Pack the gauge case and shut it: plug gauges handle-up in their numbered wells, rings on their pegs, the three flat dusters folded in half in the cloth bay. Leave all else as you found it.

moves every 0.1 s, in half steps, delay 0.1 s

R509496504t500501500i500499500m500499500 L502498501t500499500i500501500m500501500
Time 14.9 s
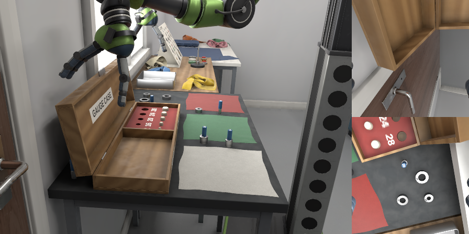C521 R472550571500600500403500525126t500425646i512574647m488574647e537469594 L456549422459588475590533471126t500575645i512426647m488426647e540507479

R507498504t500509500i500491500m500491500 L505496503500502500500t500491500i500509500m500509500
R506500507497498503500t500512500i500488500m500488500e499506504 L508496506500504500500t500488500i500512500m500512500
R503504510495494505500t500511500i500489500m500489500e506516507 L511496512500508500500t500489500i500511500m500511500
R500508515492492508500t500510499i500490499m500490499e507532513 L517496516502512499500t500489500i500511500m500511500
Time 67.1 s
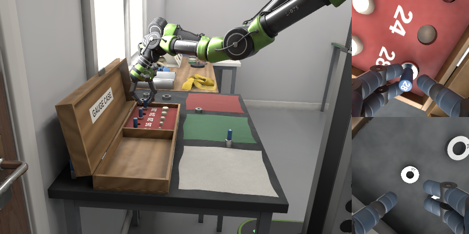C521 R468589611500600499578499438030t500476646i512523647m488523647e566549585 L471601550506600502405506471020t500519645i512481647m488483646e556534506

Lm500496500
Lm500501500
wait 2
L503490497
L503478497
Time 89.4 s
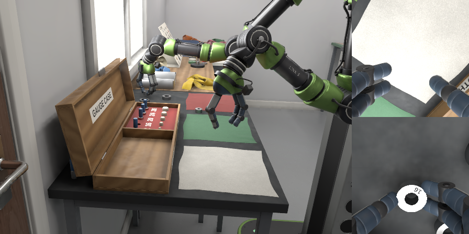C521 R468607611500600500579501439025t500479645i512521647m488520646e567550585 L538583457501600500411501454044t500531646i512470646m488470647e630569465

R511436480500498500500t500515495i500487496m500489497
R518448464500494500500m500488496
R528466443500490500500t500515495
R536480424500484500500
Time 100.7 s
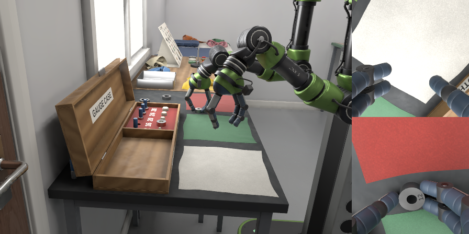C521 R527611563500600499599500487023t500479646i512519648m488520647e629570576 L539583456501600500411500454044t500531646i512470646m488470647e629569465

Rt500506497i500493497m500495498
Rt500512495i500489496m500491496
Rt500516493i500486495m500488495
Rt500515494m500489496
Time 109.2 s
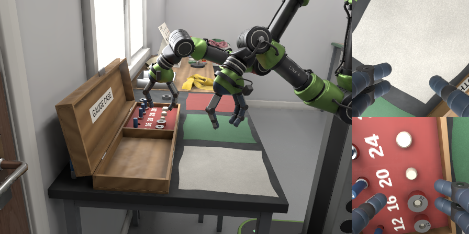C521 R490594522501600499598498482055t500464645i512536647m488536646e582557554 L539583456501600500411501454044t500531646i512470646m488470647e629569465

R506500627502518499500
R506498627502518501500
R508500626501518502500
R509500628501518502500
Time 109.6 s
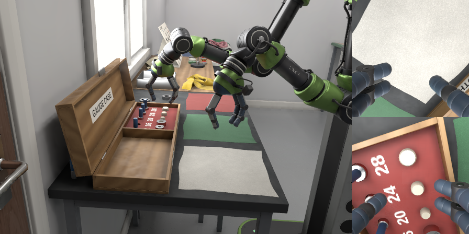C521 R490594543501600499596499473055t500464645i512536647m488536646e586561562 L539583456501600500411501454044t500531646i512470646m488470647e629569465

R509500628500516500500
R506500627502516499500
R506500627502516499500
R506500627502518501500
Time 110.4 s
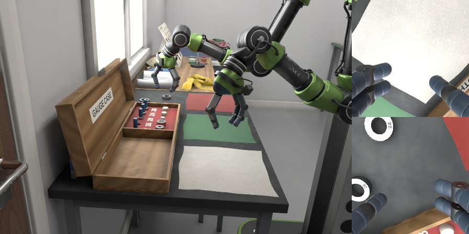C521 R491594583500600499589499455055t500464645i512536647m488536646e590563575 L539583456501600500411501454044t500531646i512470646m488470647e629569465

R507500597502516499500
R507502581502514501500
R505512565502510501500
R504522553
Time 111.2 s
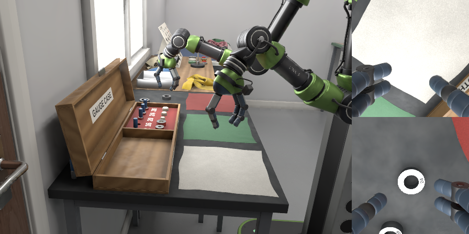C521 R492600605500600500584500446055t500464645i512536647m488536646e590563581 L539583457501600500411500454044t500531646i512470646m488470647e629569465

R502536501
R502530499
R502528499
R502526499
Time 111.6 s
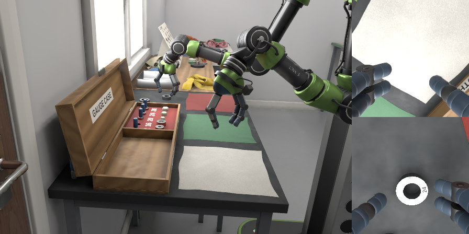C521 R492607605500600500584500446055t500464645i512536647m488536646e591564581 L539583457501600500411500454044t500531646i512470646m488470647e629569465

R502524499
R502520499
R502514499
hold
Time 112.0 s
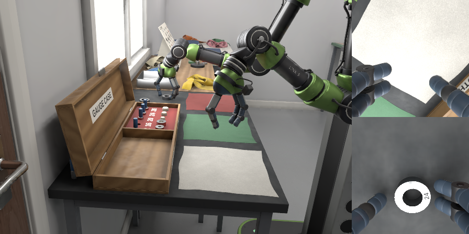C521 R492611605500600500584500446055t500464645i512536647m488536646e591564581 L539583457501600500411500454044t500531646i512470646m488470647e629569465

hold
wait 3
Rt500504500i500496500m500496500
Ri500495500m500495500
Rt500505500i500495500
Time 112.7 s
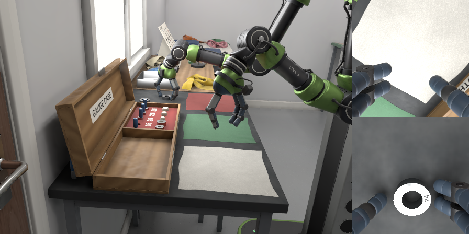C521 R492611605500600500584500446052t500465645i512534647m488534646e592564581 L539583457501600500411500454044t500531646i512470646m488470647e629569465

Rt500504500i500495500m500495500
Rt500504500i500494500m500495500
Rt500504500m500495500
Rt500504500i500494500m500495500
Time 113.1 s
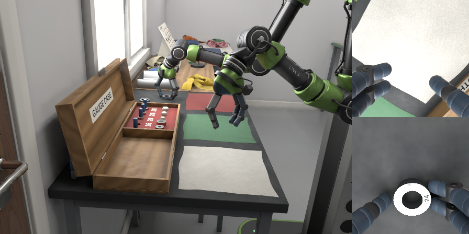C521 R492611605500600500584500446041t500470645i512528647m488529647e592564581 L539583457501600500411500454044t500531646i512470646m488470647e629569465

Rt500504500i500494500m500499500
Rt500504500i500494500m500501500
Rt500503499i500497499m500497499
Rt500508497i500493497m500492498
Rt500512496i500489496m500489497
Rt500510497i500491497m500492498
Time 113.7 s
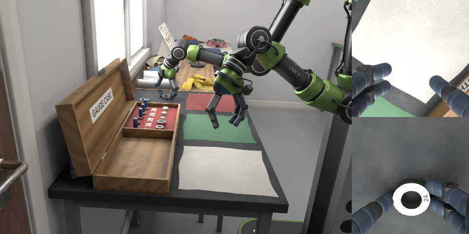C521 R492611605500600500584500446035t500473645i512525647m488526646e592564581 L539583457501600500411500454044t500531646i512470646m488470647e629569465

hold
Rt500510498i500491498
Rm500492499
hold
Rt500511497i500490497m500491498
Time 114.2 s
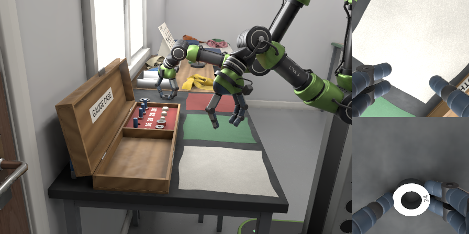C521 R492612605500600500584500446034t500474645i512524647m488526646e592564581 L539583457501600500411500454044t500531646i512470646m488470647e629569465

hold
hold
R502490499t500512496
R502478499i500489497m500490497
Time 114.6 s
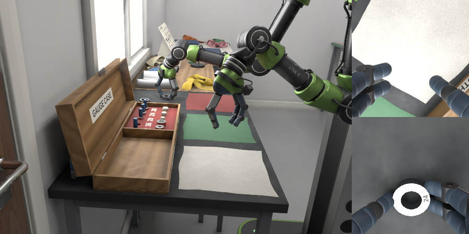C521 R492611605500600500584500446034t500474645i512524646m488526646e592564581 L539583457501600500411500454044t500531646i512470646m488470647e629569465

R502464499
R502450499t500512496
R502440499t500513497
R501434496t500514496i500488496m500489497
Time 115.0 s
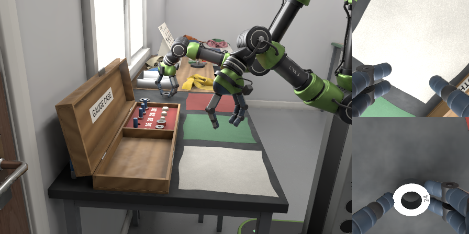C521 R492606605500600500584500446034t500474644i512524646m488525646e591564581 L539583457501600500411500454044t500531646i512470646m488470647e629569465

R500436484
R500444469i500488497
R501462450500492500500
R501478434500486500500
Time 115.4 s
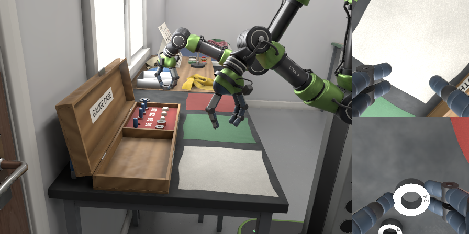C521 R492597603500600500584500446033t500474645i512524646m488525646e589563581 L539583457501600500411500454044t500531646i512470646m488470647e629569465

R502490415500480500500
R501496401500478500500
R500498390500478500500
R499496386500478500500
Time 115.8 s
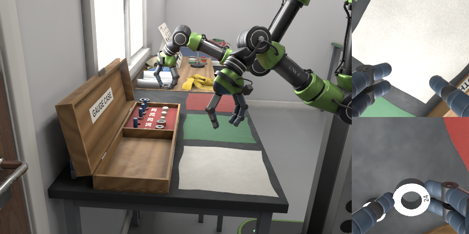C521 R492595591500600500589500454033t500474645i512524647m488525646e590564577 L539583457501600500411500454044t500531646i512470646m488470647e629569465

R499498385498478501500
R500498382498478501500
R500498382498476501500
R501498384500476500500
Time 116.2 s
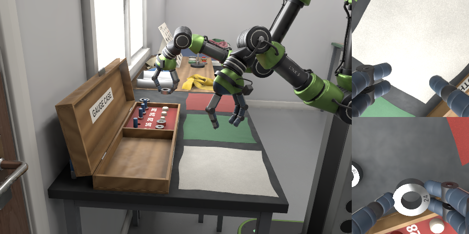C521 R492595572500600500594500465033t500474645i512524647m488525646e591564573 L539583456501600500411501454044t500531646i512470646m488470647e629569465

R501498386500478500500
R500498388500478500500
R500498397498480501500
R501498409498482501500
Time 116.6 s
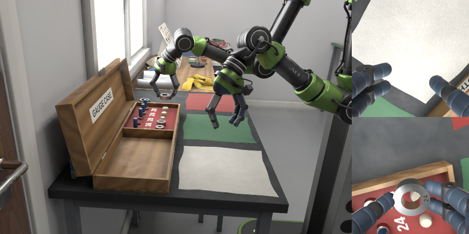C521 R492595554500600501597500478033t500474645i512524647m488525646e590563567 L539583456501600500411500454044t500531646i512470646m488470647e629569465

R502498427498484501500
R502498444498486501500
R502504460
R503510470
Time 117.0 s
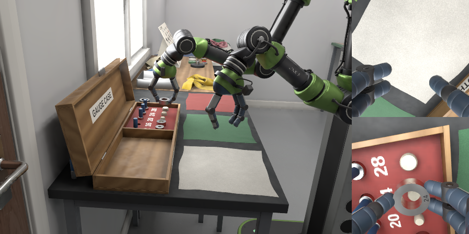C521 R492595540500600500599500487033t500474645i512524647m488525646e589562564 L538583456501600500411501454044t500531646i512470646m488470647e629569465

R503518481
R501524489
R501528496
R501524498
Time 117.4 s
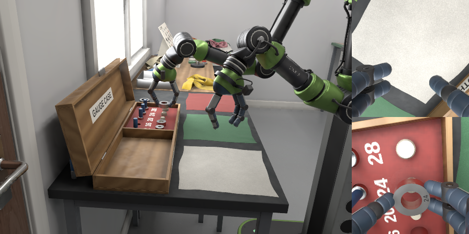C521 R492598536500600500599500489033t500474645i512524647m488525646e589562563 L539583456501600500411501454044t500531646i512470646m488470647e629569465

R502516499
hold
hold
hold
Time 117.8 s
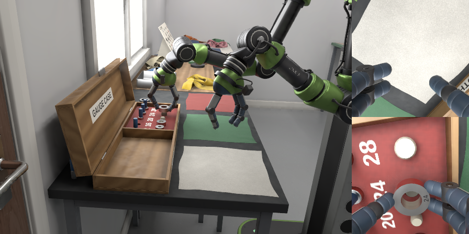C521 R491601536500600500599500489033t500474645i512524647m488525646e589562563 L539583456501600500411501454044t500531646i512470646m488470647e629569465

R505500503499500498500
R505502503
R505504503499500496500
R502506501
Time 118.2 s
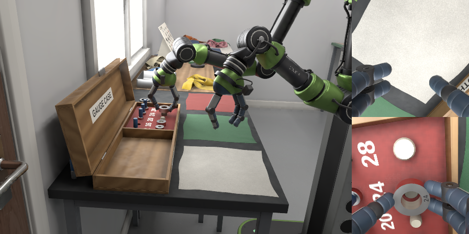C521 R492601536501600499599499489033t500474645i512524647m488525646e589562563 L539583456501600500411501454044t500531646i512470646m488470647e629569465

R502506501
R502508501
R502508501
R502508501
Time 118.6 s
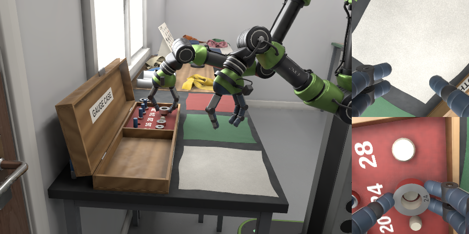C521 R492603536502600499599498489033t500474645i512524647m488525646e589562563 L538583456501600500411501454044t500531646i512470646m488470647e629569465

R502508501
R502508501
R502508501
R502506501
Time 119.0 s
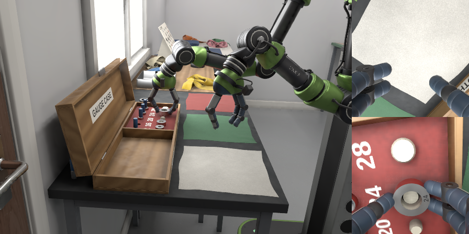C521 R492604536502600499599498489033t500474645i512524647m488525646e589562563 L538583456501600500411501454044t500531646i512470646m488470647e629569465

hold
hold
hold
Rt500510498i500491498m500491498
Rt500503499i500497499m500497499
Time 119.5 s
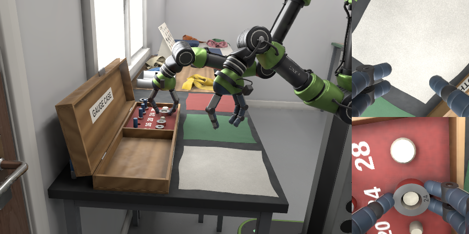C521 R492605536502600499599498489033t500474645i512524647m488525646e589562563 L539583456501600500411501454044t500531646i512470646m488470647e629569465

Rt500499500i500501500m500501500
Rt500498500i500502500m500502500
Rt500497500i500503500m500503500
Rt500497500i500504500m500504500
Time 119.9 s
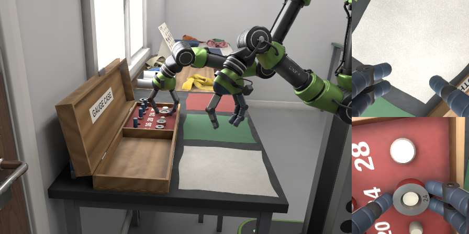C521 R492605536502600499599498489038t500471645i512526647m488528646e589562563 L539583456501600500411501454044t500531646i512470646m488470647e629569465

Rm500503500
Ri500504500
Rt500499500
R502500499
hold
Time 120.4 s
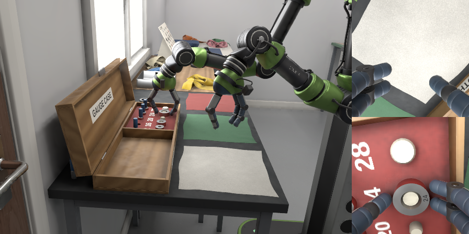C521 R492605536502600499599498489045t500469645i512531647m488530646e589562563 L539583456501600500411501454044t500531646i512470646m488470647e629569465

hold
Rt500499501
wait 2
R502490501t500493500i500507500m500508500
R502478501
R501462502
R501452502
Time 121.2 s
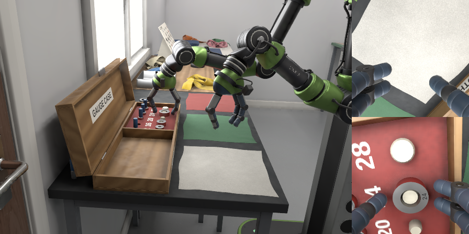C521 R492604536502600499599498489057t500462646i512536647m488536647e589562563 L539583456501600500411501454044t500531646i512470646m488470647e629569465

R499446511
R496448524
R491458546500506500500
R486472564500512500500
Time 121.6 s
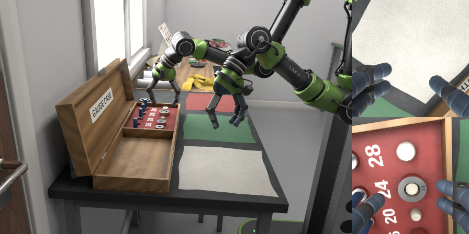C521 R491596538502600499599498489059t500461646i512538647m488538646e588562563 L539583456501600500411501454044t500531646i512470646m488470647e629569465

R483486583501516502500
R478492599501518502500
R473496610501518502500
R466496616501520502500
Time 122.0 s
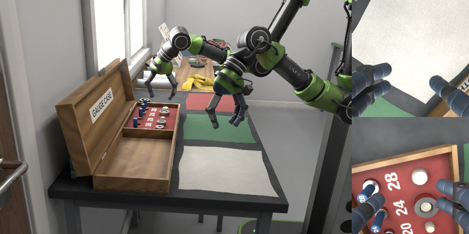C521 R488593551501600499598499481060t500461646i512538647m488538646e586561566 L538583456501600500411501454044t500531646i512470646m488470647e629569465

R456500615502522501500
R446502611502524501500
R441502606502524501500
R440502601501524502500
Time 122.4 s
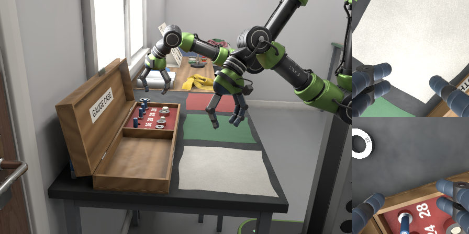C521 R479593572500600499594499467060t500461646i512538647m488538646e579558572 L539583456501600500411500454044t500531646i512470646m488470647e629569465

R443502591501524502500
R450504579502522501500
R462512562502518501500
R473524546
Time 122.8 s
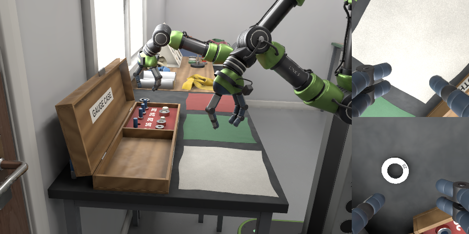C521 R471594584500600499590500457060t500461646i512538647m488538646e572554575 L538583457501600500411500454044t500531646i512470646m488470647e629569465

R483538531501506502500
R492546517
R498548507
R501544502
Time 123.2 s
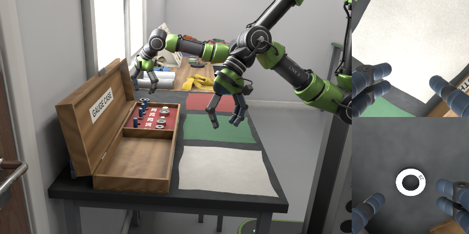C521 R467600589500600500588500453060t500461646i512538647m488538646e569552577 L539583457501600500411500454044t500531646i512470646m488470647e630569465

R502536499
R502530499
R502526499
R502526499
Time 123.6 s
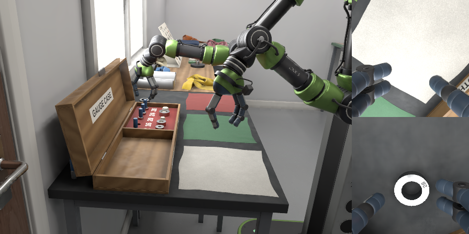C521 R467607589500600500588500453060t500461646i512538647m488538646e570552577 L539583457501600500411500454044t500531646i512470646m488470647e630569465

R502524499
R502520499
R502514499
hold
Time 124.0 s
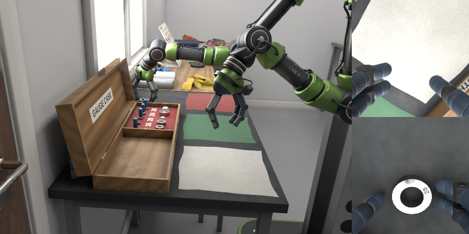C521 R467611589500600500588500453060t500461646i512538647m488538646e570552577 L539583457501600500411500454044t500531646i512470646m488470647e629569465

hold
hold
Rt500504500i500496500m500496500
R502498501t500505500i500495500m500495500
Rt500505500i500495500
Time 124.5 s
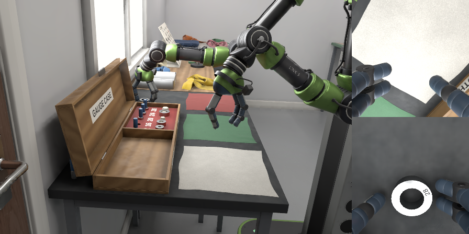C521 R467611589499600500588500453057t500463646i512536647m488537646e570552577 L539583457501600500411500454044t500531646i512470646m488470647e629569465

Rt500505500i500495500m500495500
Rt500505500i500495500m500495500
Rt500505500i500494500m500495500
Rt500505500i500494500m500495500
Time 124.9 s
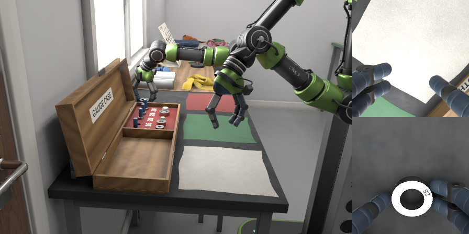C521 R467611589499600500588500453045t500469646i512531647m488531647e570552577 L539583457501600500411500454044t500531646i512470646m488470647e629569465

Rt500505500i500494500m500495500
Rt500501500i500500499m500499500
Rt500506498i500495498m500496499
Rt500512496i500490497m500492498
Rt500516495i500486497m500488497
hold
